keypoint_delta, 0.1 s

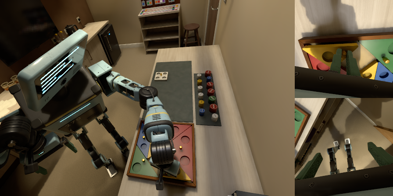R -431 494 213, 0 100 0, -78 0 -63, 110. L -34 685 207, 0 100 0, -89 0 46, 13. Base. Camera 767, -12 70 70, 98 17 0

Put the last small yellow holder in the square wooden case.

R500500500 L501502501511499493488499505 B500500500
